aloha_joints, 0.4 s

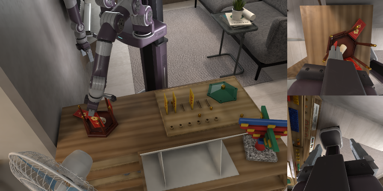R joints -14 23 36 118 1 2 12, 329 -117 170, 0 -1 -100, 0 -100 1, 94. L joints 26 48 33 59 37 37 -99, 566 351 164, 28 -27 -92, -68 -73 0, 3. Torso joints 780. Base. Camera 769 1152 996, -40 -60 -70, -77 63 -10
[0.455, 0.833, 0.575, 1.032, 0.645, 0.645, -1.721, 0.03, -0.238, 0.398, 0.626, 2.063, 0.022, 0.043, 0.216, 1.00, 0.780, 0.000, 0.000, 0.000]

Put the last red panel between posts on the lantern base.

[0.494, 0.816, 0.643, 1.008, 0.839, 0.666, -1.922, 0.00, -0.238, 0.398, 0.626, 2.062, 0.021, 0.042, 0.217, 1.00, 0.780, 0.000, 0.000, 0.000]
